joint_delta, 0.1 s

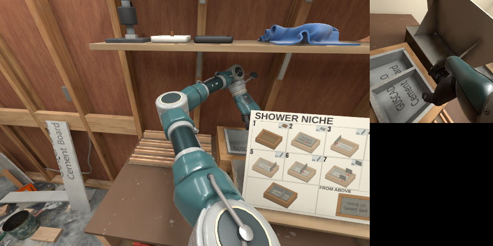R joints 97 46 76 70 -130 -96 103, 40 -693 249, -12 -17 -98, -75 67 -2, 45, tips 14 17 125, 21 76 126, 4 77 125, -13 77 122, -28 78 110. Torso joints 715. Base. Head -66 33. Camera 89 -88 596, 34 -76 -55, -91 -41 0

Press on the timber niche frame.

R500490494498501495494501t500501500i500500500m500499500r500500500l500500500 B500500500 E500500
